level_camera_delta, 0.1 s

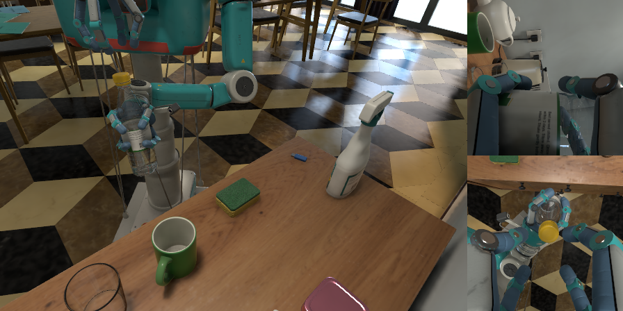R -203 189 528, 12 98 -12, -99 13 0, 52, tips 0 -33 123, 33 0 123, 0 33 123, -33 0 123. L -179 350 465, 22 -11 -97, 62 -75 23, 37, tips 0 28 120, 27 0 120, 0 -23 120, -22 0 119. Camera 544, 4 64 77, 100 -6 0

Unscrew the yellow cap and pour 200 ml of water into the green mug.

R498525495501502497489t500505499i492500498m500492498r508500498 L500500500500500500485t500491497i491502498m499513495r508502498
